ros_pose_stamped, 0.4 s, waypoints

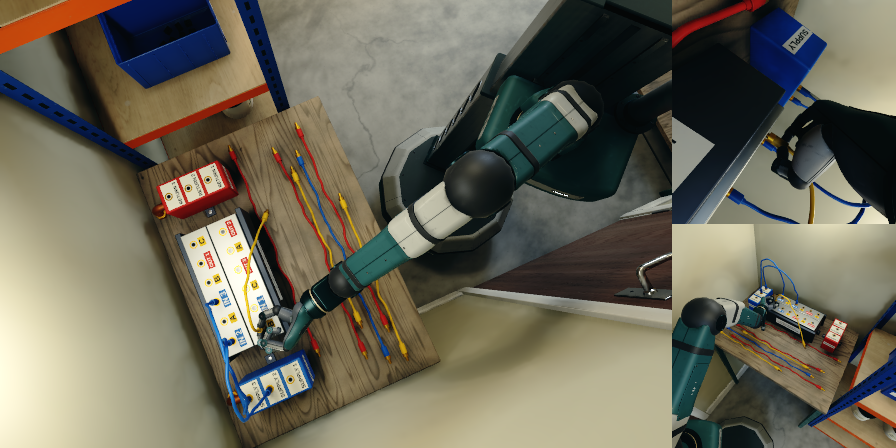R 713 -387 130, 40 -89 -20, 91 41 -2, 1, tips 17 36 105, 18 57 108, 7 45 62. Base. Camera 522 -269 1032, -11 -6 -99, -42 91 -1
pose: {position: {x: 0.7129, y: -0.3869, z: 0.1302}, orientation: {x: 0.414, y: 0.654, z: -0.350, w: 0.528}}
gripper: {position: 0.0005}
thumb: {thumb_x: 0.0166, thumb_y: 0.0357, thumb_z: 0.1053}
index: {index_x: 0.0184, index_y: 0.0570, index_z: 0.1078}
middle: {middle_x: 0.0065, middle_y: 0.0454, middle_z: 0.0623}
base: {forward: 0.0000, left: 0.0000, turn_left: 0.000}

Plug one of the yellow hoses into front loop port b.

pose: {position: {x: 0.7124, y: -0.3869, z: 0.1248}, orientation: {x: 0.413, y: 0.656, z: -0.352, w: 0.524}}
gripper: {position: 0.0037}
thumb: {thumb_x: 0.0165, thumb_y: 0.0323, thumb_z: 0.1064}
index: {index_x: 0.0184, index_y: 0.0600, index_z: 0.1079}
middle: {middle_x: 0.0066, middle_y: 0.0454, middle_z: 0.0622}
